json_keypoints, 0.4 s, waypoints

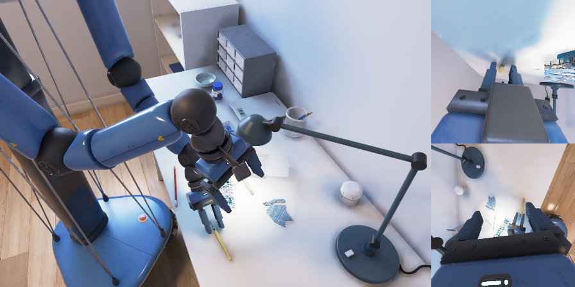R 624 -57 1070, 38 14 -92, -36 -89 -28, 94. L 541 -10 771, 54 -46 -71, 65 76 0, 30. Camera 727 -425 1591, -28 64 -71, 92 40 0
{"right": {"points": [579.1, -73.6, 1180.4, 644.9, -6.5, 1086.4, 603.8, -108.0, 1054.4]}, "left": {"points": [475.6, 45.0, 856.0, 556.8, 9.3, 771.3, 524.4, -29.0, 771.3]}}

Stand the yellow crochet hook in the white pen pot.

{"right": {"points": [579.1, -73.5, 1180.3, 644.8, -6.4, 1086.4, 603.7, -107.9, 1054.4]}, "left": {"points": [475.5, 45.1, 849.8, 556.6, 9.4, 765.1, 524.3, -28.9, 765.1]}}
